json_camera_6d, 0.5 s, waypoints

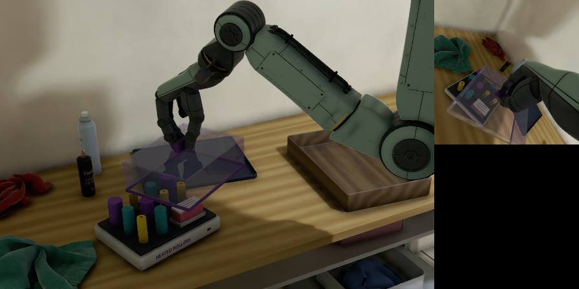R -64 -10 1137, 5 90 44, -83 -21 52, 6, tips 19 43 149, 30 69 150, 8 69 149, -14 51 67. Base. Camera 691, -3 -90 -44
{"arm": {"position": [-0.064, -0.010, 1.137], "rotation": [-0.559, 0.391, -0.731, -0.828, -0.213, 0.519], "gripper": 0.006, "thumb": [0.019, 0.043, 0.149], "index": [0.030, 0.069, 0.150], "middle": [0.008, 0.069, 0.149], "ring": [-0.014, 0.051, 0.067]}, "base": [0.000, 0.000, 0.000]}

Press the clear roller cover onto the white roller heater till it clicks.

{"arm": {"position": [-0.126, 0.016, 1.129], "rotation": [-0.742, 0.326, -0.586, -0.669, -0.298, 0.681], "gripper": 0.000, "thumb": [0.022, 0.068, 0.139], "index": [0.028, 0.056, 0.145], "middle": [0.007, 0.059, 0.145], "ring": [-0.014, 0.051, 0.067]}, "base": [0.000, 0.000, -0.001]}
